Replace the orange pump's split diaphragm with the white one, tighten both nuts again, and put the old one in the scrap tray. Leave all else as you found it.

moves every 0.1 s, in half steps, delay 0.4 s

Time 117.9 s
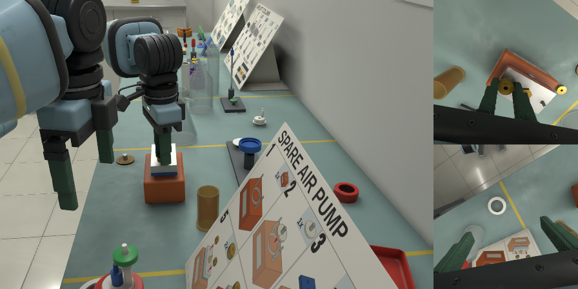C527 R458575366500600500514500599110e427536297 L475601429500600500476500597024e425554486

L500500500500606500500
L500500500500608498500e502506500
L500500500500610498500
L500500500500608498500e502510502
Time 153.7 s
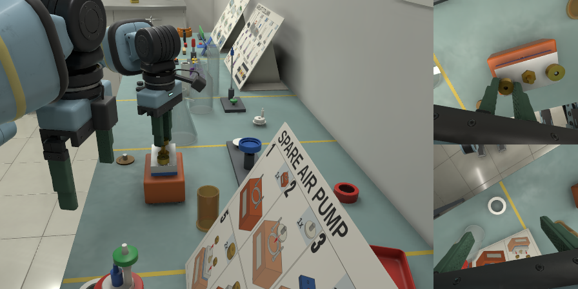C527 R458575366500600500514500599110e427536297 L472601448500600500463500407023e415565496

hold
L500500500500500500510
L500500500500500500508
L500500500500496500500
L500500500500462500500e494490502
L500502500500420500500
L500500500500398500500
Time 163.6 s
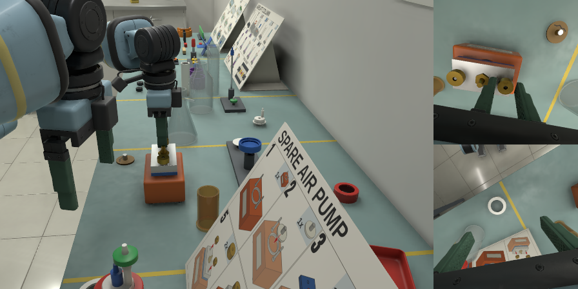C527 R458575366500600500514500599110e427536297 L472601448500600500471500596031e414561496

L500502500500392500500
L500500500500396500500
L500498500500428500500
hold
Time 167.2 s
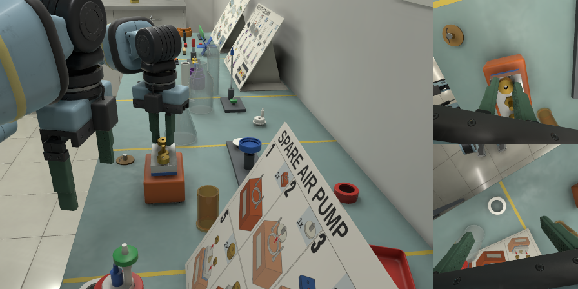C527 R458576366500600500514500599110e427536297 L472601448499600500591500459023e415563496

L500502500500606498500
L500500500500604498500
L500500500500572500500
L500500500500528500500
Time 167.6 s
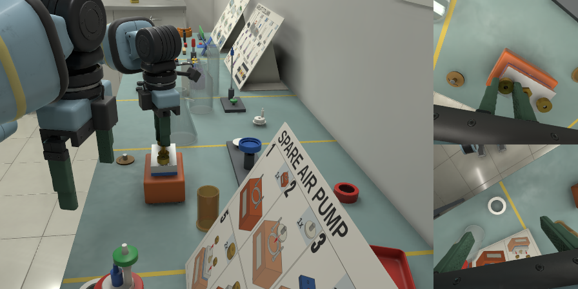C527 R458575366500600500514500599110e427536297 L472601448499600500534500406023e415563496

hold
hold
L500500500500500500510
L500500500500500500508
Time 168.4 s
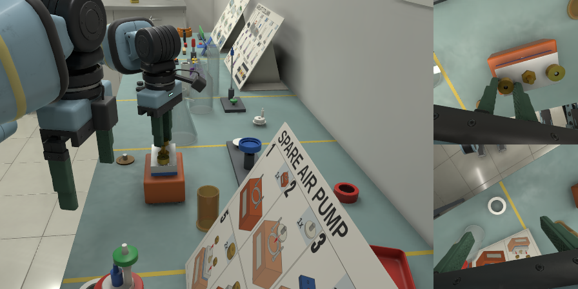C527 R458575366500600500514500599110e427536297 L472601448500600500463500407033e415563496

L500502500498408500500
L500500500500394500500
L500500500500392502500
L500498500500394502500e500498500
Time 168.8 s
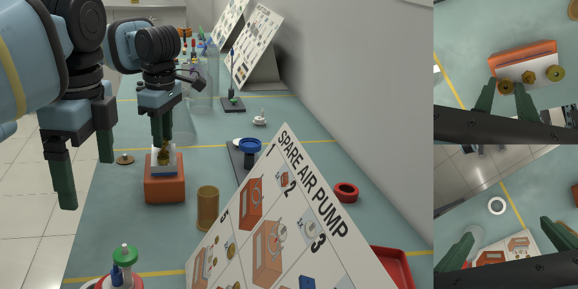C527 R458575366500600500514500599110e427536297 L472601448500600500468500405031e415563496

L500500500500394500500
L500502500500392500500
L500500500500392500500e500500500
L500498500500392502500
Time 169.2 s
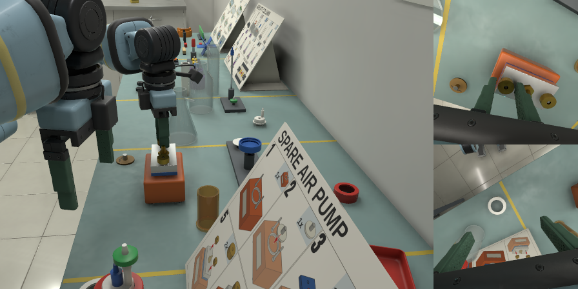C527 R458575366500600500514500599110e427536297 L472601448500600500540500408031e414562496

L500500500498392502500
L500500500500394500500e500500500
L500500500500394500500
L500500500500392500500
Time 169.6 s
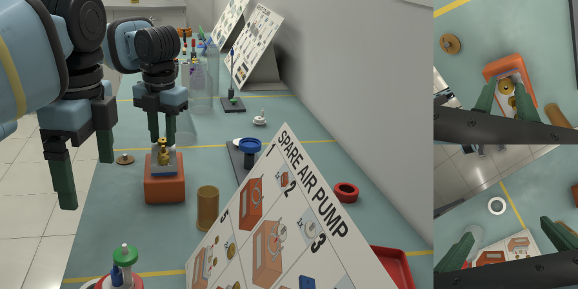C527 R458576366500600500514500599110e427536297 L472601448500600500594500465031e414562496

L500500500500392500500
L500500500498392502500e500498500
L500500500498392502500
L500500500500394500500
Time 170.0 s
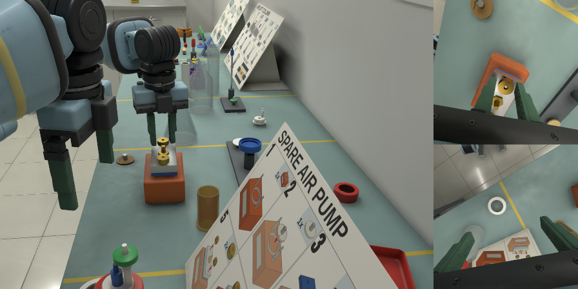C527 R458575366500600500514500599110e427536297 L472601448500600500590500544031e414562496

L500500500500394500500e500502500
L500500500500392500500
L500500500500392502500
L500498500498394500500
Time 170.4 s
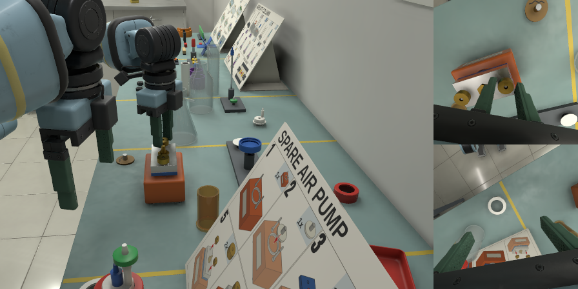C527 R458575366500600500514500599110e427536297 L472601448500600500521500598031e414560496

L500500500498392500500e498502502
L500500500500392500500
L500500500500394502500
L500500500500392500500
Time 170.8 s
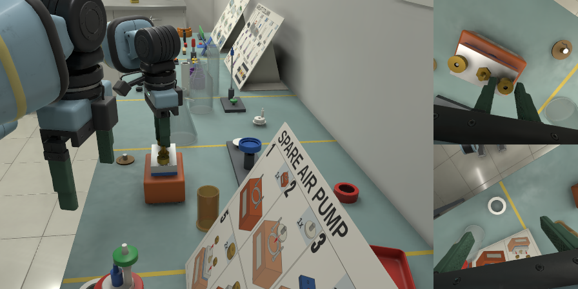C527 R458575366500600500514500599110e427536297 L472601448500600500453500588031e414560496

L500500500500410500500e500500500
L500500500500450500500
hold
hold
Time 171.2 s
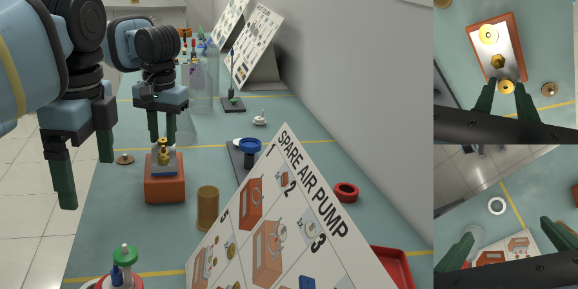C527 R458575366500600500514500599110e427536297 L472601448500600500402500518031e413559496

L500500500500500500469
hold
hold
hold
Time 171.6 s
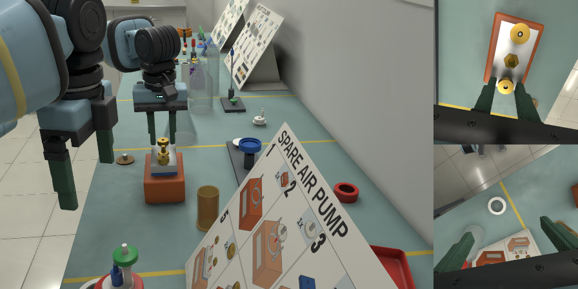C527 R458575366500600500514500599110e427536297 L472601448500600500401500485031e413559496

L500500500500504500500
L500500500500538500500
L500500500500580500500
L500500500500602500500
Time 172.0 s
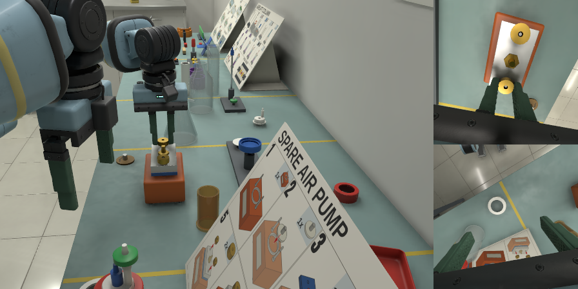C527 R458575366500600500514500599110e427536297 L472601448500600500401500485023e413559496

L500500500500606500500e500508502
L500500500500608500500
L500500500500608498500
L498500500500606498500
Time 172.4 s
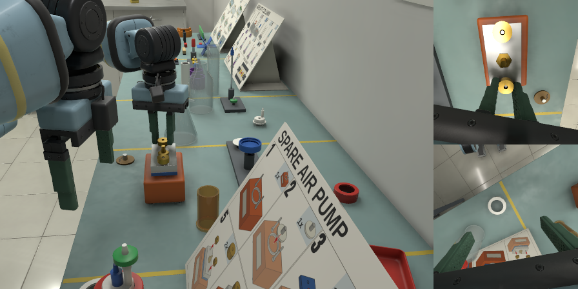C527 R458575366500600500514500599110e427536297 L472601448500600500403500524023e413559496

L498500500500608500500e504510500
L498500500500608500500
L498500500500608500500
L498500500500608500500
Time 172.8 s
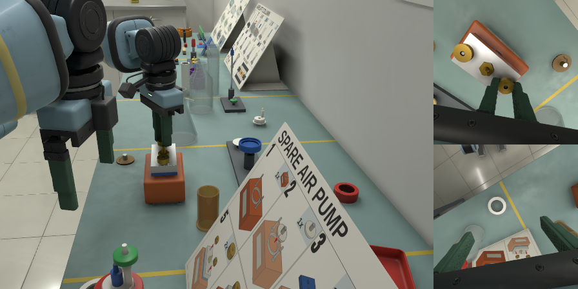C527 R458575366500600500514500599110e427536297 L472601448500600500450500586023e414560496

L498500500500608500500
L498500500500608498500
L498500500500606498500e500510502
L498500500500608498500
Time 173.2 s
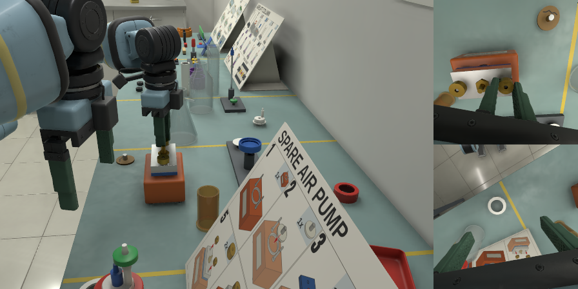C527 R458575366500600500514500599110e427536297 L472601448500600500527500596023e414561496

L500500500502608500500
L500500500502608498500
L500500500500608498500
L500500502500608498500e500510502
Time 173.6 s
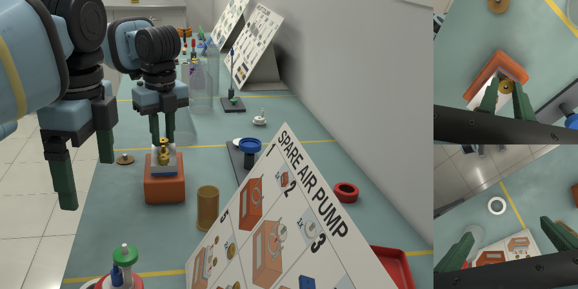C527 R458576366500600500514500599110e427536297 L472601448500600499588500547023e414562496

L500500500500606498500
L500500500500608498500
L500500500500608498500
L500500500500608498500
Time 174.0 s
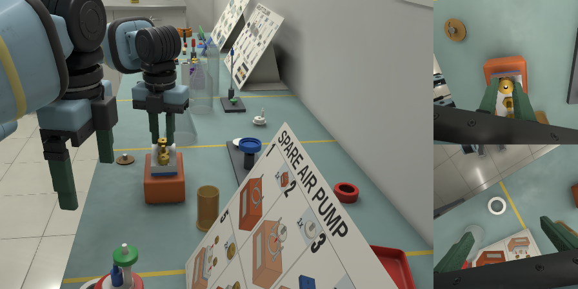C527 R458575366500600500514500599110e427536297 L472601448500600500595500469023e414562496

L500500500500608498500e502506500
L500500500500608498500
L500500500500604498500
L500500500500572498500
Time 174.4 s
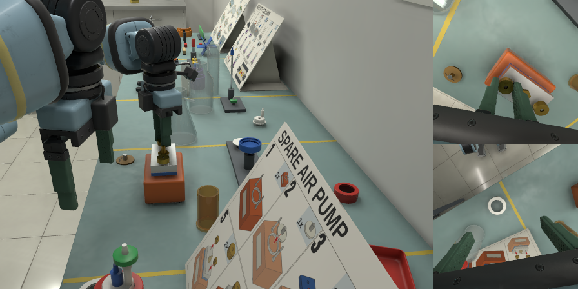C527 R458575366500600500514500599110e427536297 L472601448499600500544500410023e415563496

L500500500500530500500
hold
hold
L500500500500498500510
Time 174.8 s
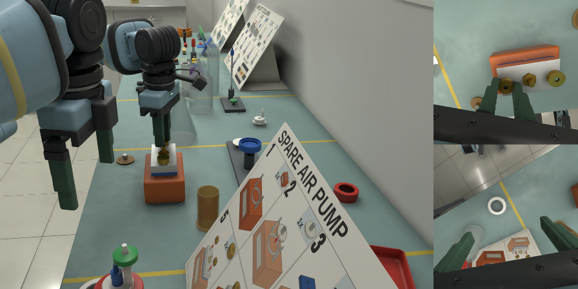C527 R458575366500600500514500599110e427536297 L472601448500600500469500405023e415563496

L500500500500498500508
hold
hold
L500500500500498500500
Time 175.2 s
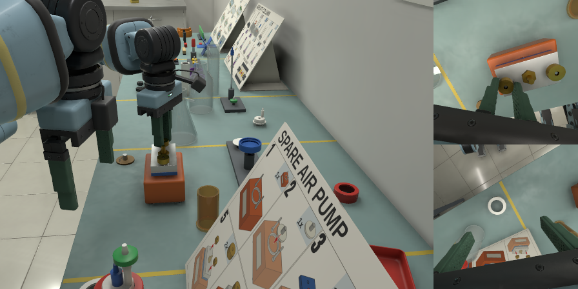C527 R458575366500600500514500599110e427536297 L472601448500600500463500407023e415563496

L500500500500464500500
L500500500500422500500e502506500
L500498500498398500500
L500500500498392502500
L500498500500392502500
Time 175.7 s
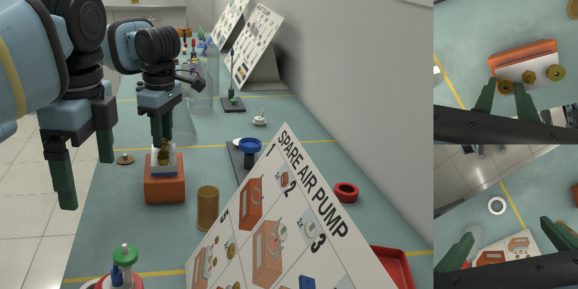C527 R458575366500600500514500599110e427536297 L472601448500600500464500407031e415563496

L500500500500394500500
L500500500500394500500e500500500
L500500500500394502500
L500500500500392502500
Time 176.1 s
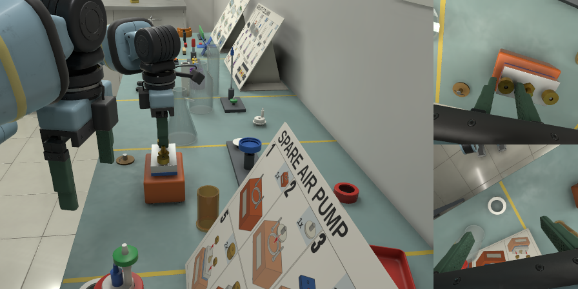C527 R458575366500600500514500599110e427536297 L472601448500600500540500408031e414563496

L500500500500392500500e500500500
L500500500500392500500
L500500500500392500500
L500500500500392500500
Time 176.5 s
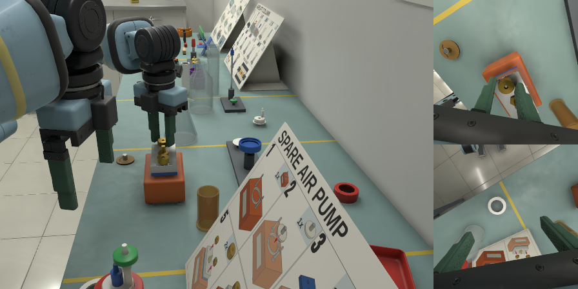C527 R458575366500600500514500599110e427536297 L472601448500600500590500456031e414562496

L500500500498394500500e500500500
L500500500498392500500
L500500500500392502500
L500500500500392502500e502498498
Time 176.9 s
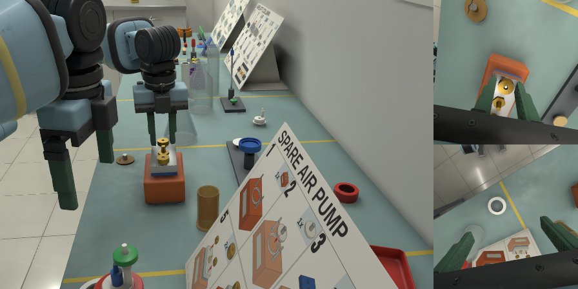C527 R458575366500600500514500599110e427536297 L472601448500600500594500534031e414562496

L500498500500392500500
L500500500500392500500
L500500500498394500500
L500500500498392500500e500500500
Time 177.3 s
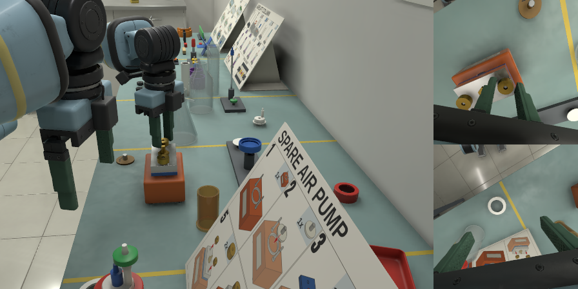C527 R458576366500600500514500599110e427536297 L472601448500600500531500595031e414561496

L500500500500392500500
L500500500500392502500
L500500500498394500500e500502500
L500500500500392500500
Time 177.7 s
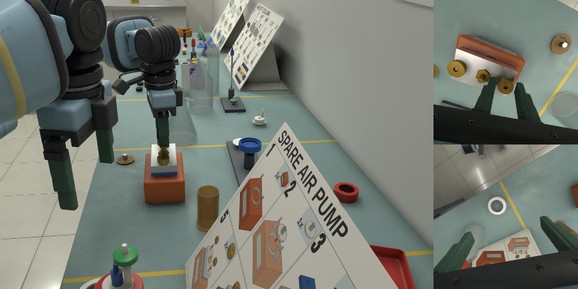C527 R458575366500600500514500599110e427536297 L472601448500600500462500592031e414560496

L500500500500396502500
L500498500500430500500
L500500500500472500500
L500502500500494500500
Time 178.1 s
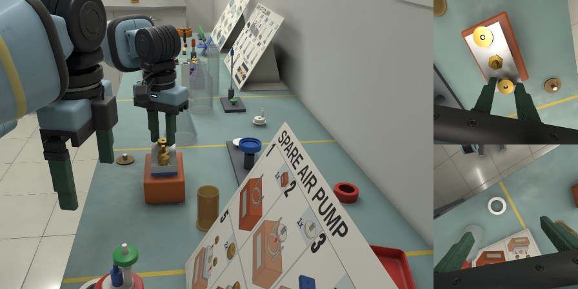C527 R458576366500600500514500599110e427536297 L472601448500600500407500537031e414560496

hold
L500500500500500500469
hold
hold
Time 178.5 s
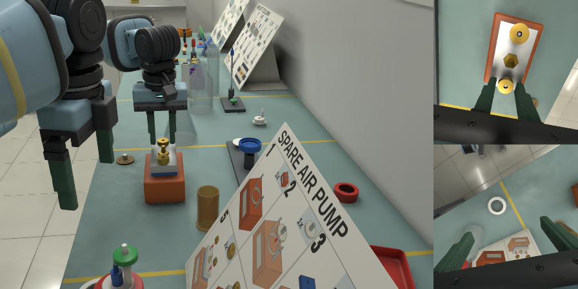C527 R458575366500600500514500599110e427536297 L472601448500600500401500486031e413559496

hold
L500500500500504500500
L500500500500536500500
L500500500500576500500
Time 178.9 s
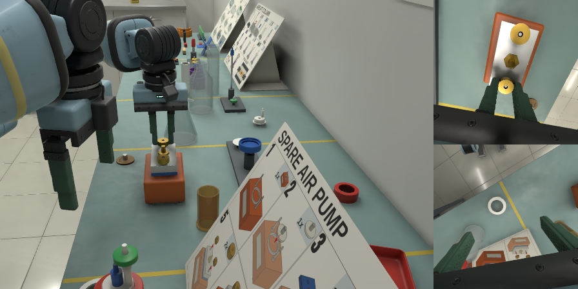C527 R458575366500600500514500599110e427536297 L472601448500600500401500485024e413559496

L500500500500600500500e500506502
L500500500500606498500
L500500500500604498500
L500500500500604498500e500508502
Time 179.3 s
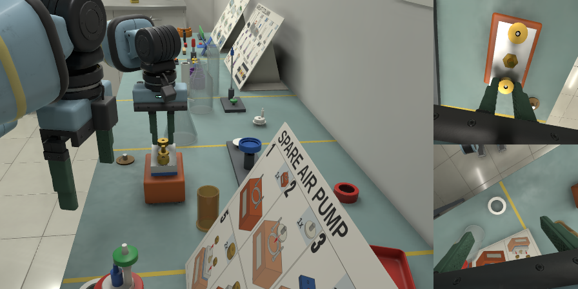C527 R458575366500600500514500599110e427536297 L472601448500600500400500496023e413559496

L500500500500606498500
L500500500500604500500
L500500500500604500500
L500500500500604500500e500508502
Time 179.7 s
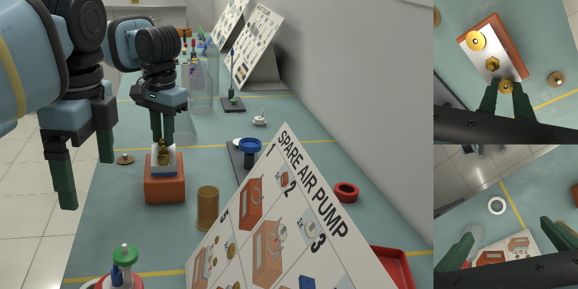C527 R458575366500600500514500599110e427536297 L472601448500600500424500566023e414560496

L498500500500606498500
L498500500500604498500
L500500500500606500500
L500500500500606500500e502506500
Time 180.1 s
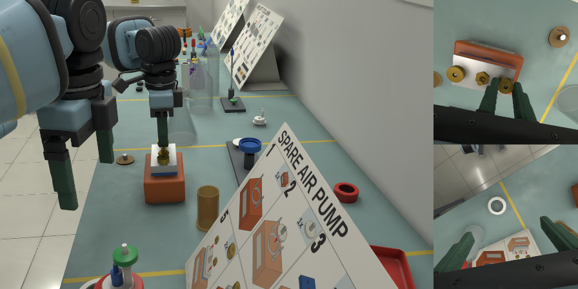C527 R458575366500600500514500599110e427536297 L472601448500600500493500600023e414560496

L500500500500606500500
L500500500502604498500
L500500500500604498500
L500500500500606498500e502506500
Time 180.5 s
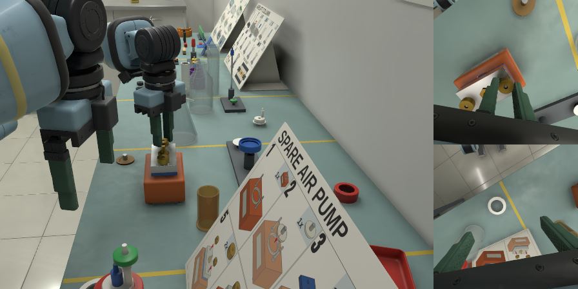C527 R458575366500600500514500599110e427536297 L472601448500600500566500575023e414561496

L500500500500604498500
L500500500500604498500
L500500500500590498500
L500500500500572498500
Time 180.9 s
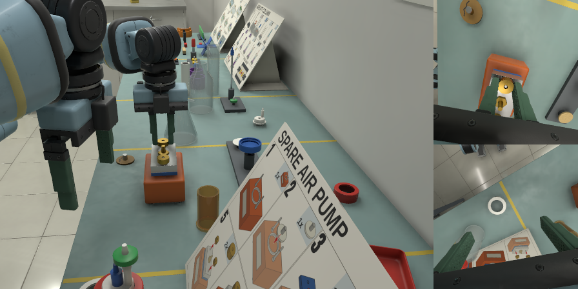C527 R458575366500600500514500599110e427536297 L472601448500600500600500507023e414562496

L500500500500558498500
L500500500500550498500e500510502
L500500500500544498500
L500500500500540500500
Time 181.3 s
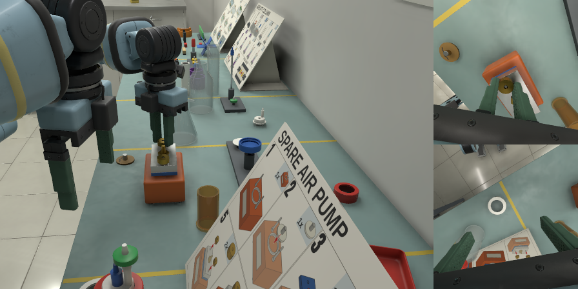C527 R458575366500600500514500599110e427536297 L472601448499600500578500438023e414562496

L500500500500534500500
L500500500500528500500
L500500500500518500500
hold
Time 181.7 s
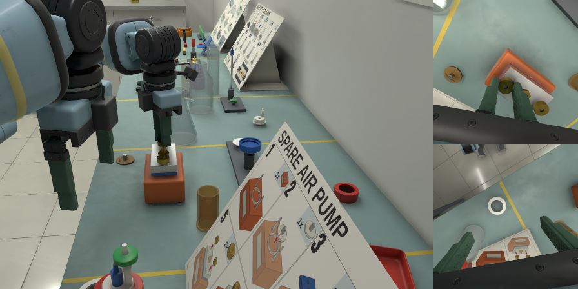C527 R458575366500600500514500599110e427536297 L472601448500600500546500411023e415563496

hold
L500500500500502500510
L500500500500502500509
hold
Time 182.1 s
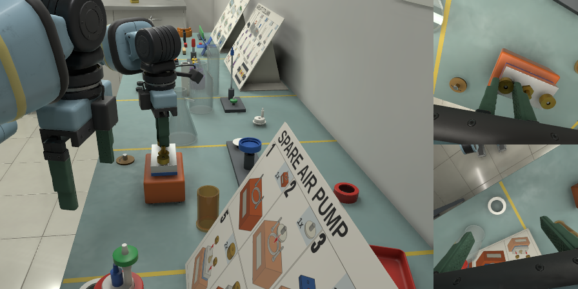C527 R458575366500600500514500599110e427536297 L472601448500600500531500405023e415563496

hold
L500498500
L498478502498494500500
L494452504498486504500
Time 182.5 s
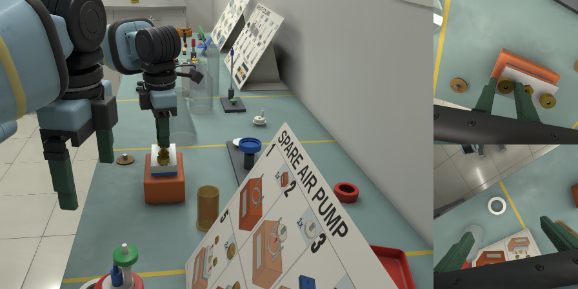C527 R458575366500600500514500599110e427536297 L472601448500600500530500405032e415563496

L474454518494462512500
L451476535490432518500
L435500549484418520500
L429512551480414520500
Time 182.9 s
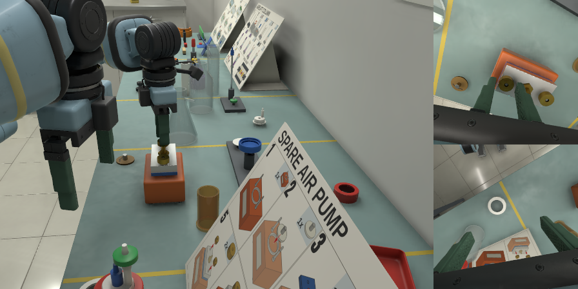C527 R458575366500600500514500599110e427536297 L472596449499600499535500406032e415561495

L433524549476414518500
L439534545476414514500
L447548539474414508500
L456560531474414504500e378568518
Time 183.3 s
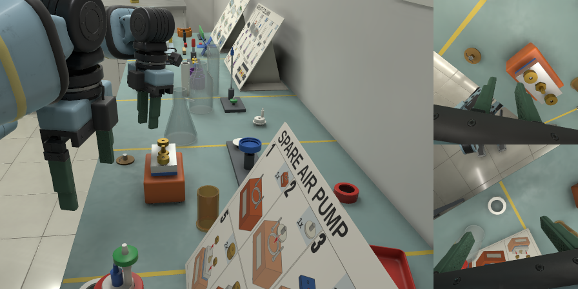C527 R458575366500600500514500599110e427536297 L461594456490599487574499433032e407564500

L470562522476426502500e390552506
L482552514480440498500
L492532506488464498500
hold
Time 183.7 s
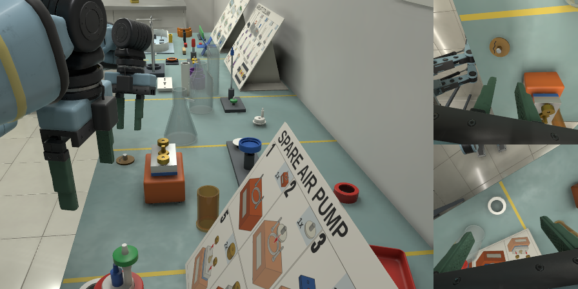C527 R458575366500600500514500599110e427536297 L448603465498593463600499492032e385577508

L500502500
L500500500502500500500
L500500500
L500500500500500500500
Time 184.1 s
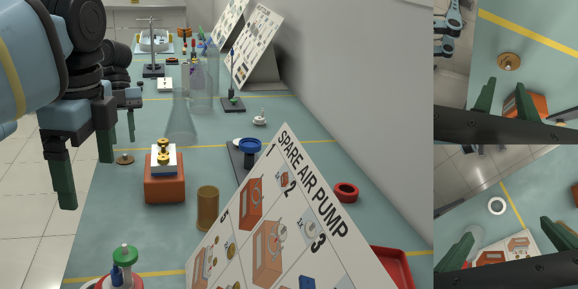C527 R458575366500600500514500599110e427536297 L445612468514588455596500529032e366586508

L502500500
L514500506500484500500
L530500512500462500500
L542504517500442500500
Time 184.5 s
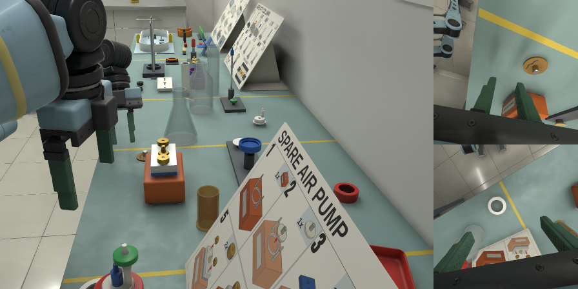C527 R458575366500600500514500599110e427536297 L445612468514588455596500529032e365586508

L550508521500432500500
L542520517498432500500
L528532512498440500500e488498498
L512536506500460500500e486498498
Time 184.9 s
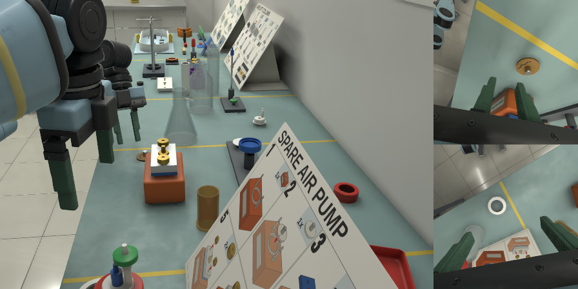C527 R458575366500600500514500599110e427536297 L449612470522588459588500547032e366587508

L504532502e488498500
L500526500500496500500
L500518500
L500510500
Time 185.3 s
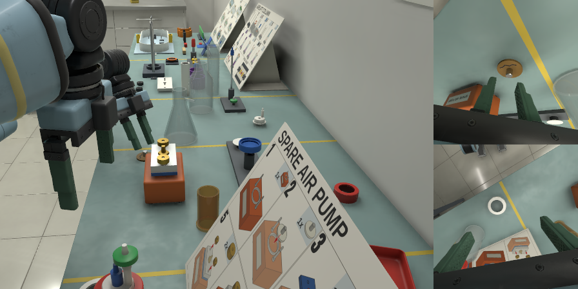C527 R458575366500600500514500599110e427536297 L457617473538588472558501582032e364587508

hold
hold
L500500500500500500468
hold
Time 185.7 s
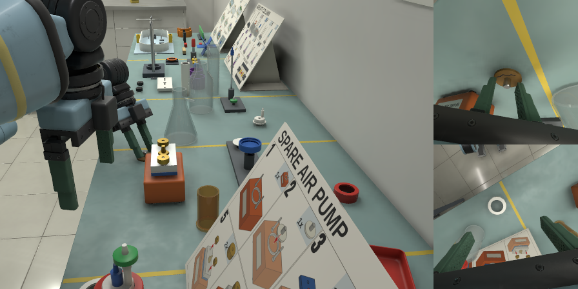C527 R458575366500600500514500599110e427536297 L457623473539588474555500584032e363586508

hold
hold
hold
L500492500
L500482500
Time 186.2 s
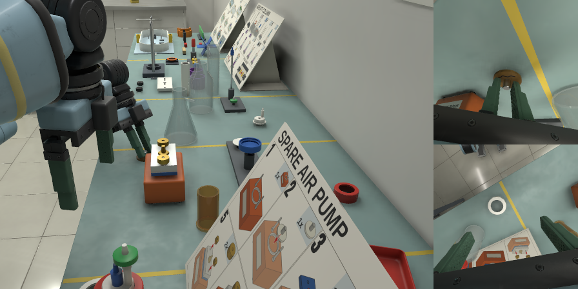C527 R458575366500600500514500599110e427536297 L457623473539588474555500584011e363587508

L500468500
L500458500
L500468500
L500488500
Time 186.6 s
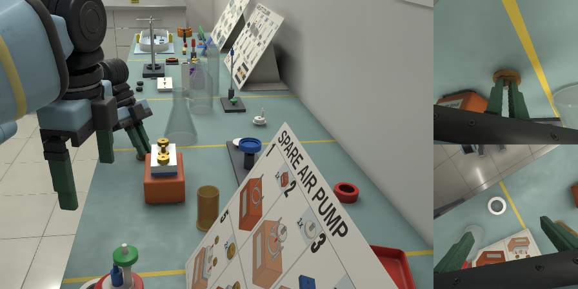C527 R458575366500600500514500599110e427536297 L457622473539588474555500584010e363587508

L500498500
hold
hold
R498492500e504504500 L500492502e500504498
